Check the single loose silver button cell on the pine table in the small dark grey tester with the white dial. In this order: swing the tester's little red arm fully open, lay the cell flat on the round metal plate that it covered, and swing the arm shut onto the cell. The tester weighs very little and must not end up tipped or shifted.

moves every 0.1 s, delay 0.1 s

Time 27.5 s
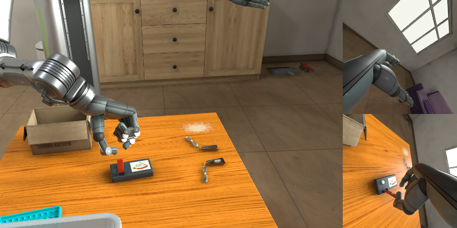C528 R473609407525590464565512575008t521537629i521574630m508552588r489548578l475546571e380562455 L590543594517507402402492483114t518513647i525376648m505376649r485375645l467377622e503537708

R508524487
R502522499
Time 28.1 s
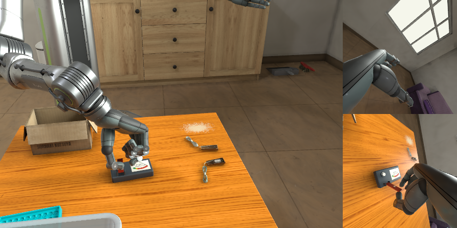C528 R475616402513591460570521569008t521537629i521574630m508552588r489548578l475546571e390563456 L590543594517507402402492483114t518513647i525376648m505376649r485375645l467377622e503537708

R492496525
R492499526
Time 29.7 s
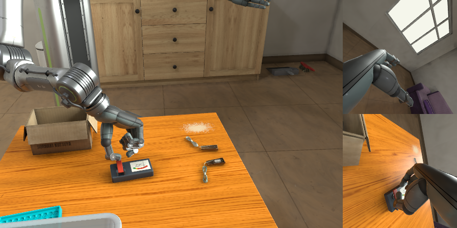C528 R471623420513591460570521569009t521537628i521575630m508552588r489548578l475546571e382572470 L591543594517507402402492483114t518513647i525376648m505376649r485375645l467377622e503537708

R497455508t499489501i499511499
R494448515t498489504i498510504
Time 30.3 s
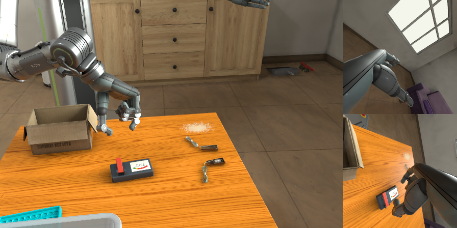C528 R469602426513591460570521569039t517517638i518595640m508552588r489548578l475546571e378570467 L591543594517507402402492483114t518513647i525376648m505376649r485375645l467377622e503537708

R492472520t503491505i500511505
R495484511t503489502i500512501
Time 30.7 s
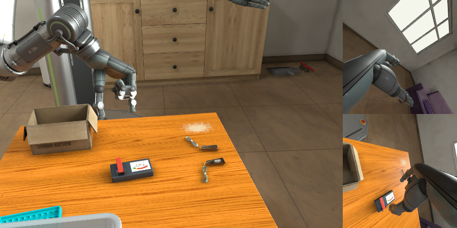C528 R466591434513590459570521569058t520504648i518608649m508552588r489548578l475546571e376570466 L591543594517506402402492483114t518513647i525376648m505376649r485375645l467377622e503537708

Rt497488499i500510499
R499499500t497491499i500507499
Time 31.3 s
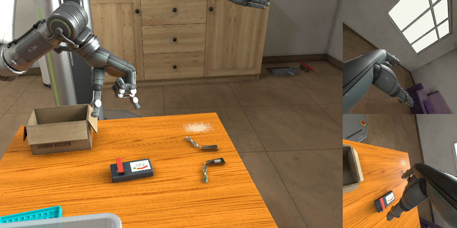C528 R466591434513591460570521569083t518487647i518624648m508552588r489548578l475546571e376569466 L591543594517507402402492483114t518513647i525376648m505376649r485375645l467377622e503537708

hold
hold
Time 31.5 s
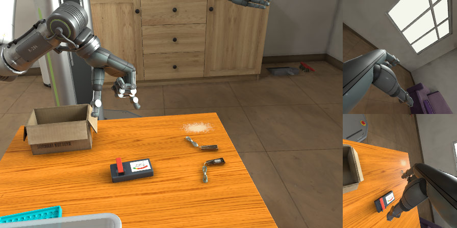C528 R466591434513591460570521569083t518487647i518624648m508552588r489548578l475546571e376569466 L591543594517507402402492483114t518513647i525376648m505376649r485375645l467377622e503537708

hold
hold
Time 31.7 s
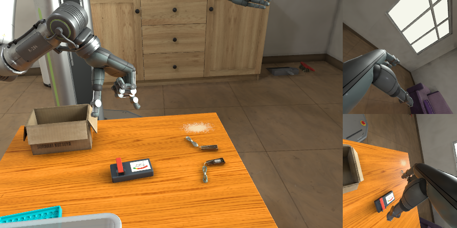C528 R466591434513591460570521569083t518487647i518624648m508552588r489548578l475546571e376569466 L591543594517507402402492483114t518513647i525376648m505376649r485375645l467377622e503537708

hold
hold
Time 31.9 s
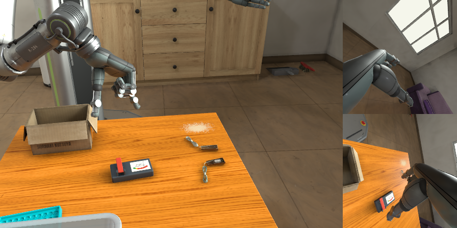C528 R466591434513591460570521569083t518487647i518624648m508552588r489548578l475546571e376569466 L591543594517507402402492483114t518513647i525376648m505376649r485375645l467377622e503537708

done
